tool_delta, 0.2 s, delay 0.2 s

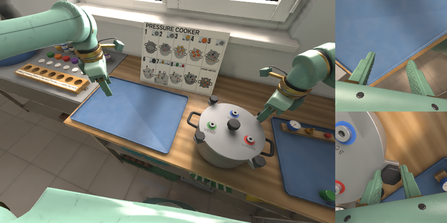R 348 394 271, -1 100 1, 72 0 70, 32. L -222 343 362, 1 100 1, 31 1 -95, 56. Base. Head 8 54. Camera 1316, 0 81 59, 100 0 0

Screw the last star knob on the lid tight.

R500500500500500608468 L500500500 B500500500
